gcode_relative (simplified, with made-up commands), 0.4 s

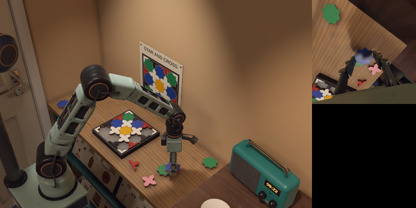R 461 -195 82, 1 0 -100, -67 -74 0, 64. Base. Camera -295 -927 1241, 52 58 -62, 75 -67 0

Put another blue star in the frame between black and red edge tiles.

G91 G1 X6.2 Y103.7 Z2.6 A0.1 B-0.1 C7.7 S54.5
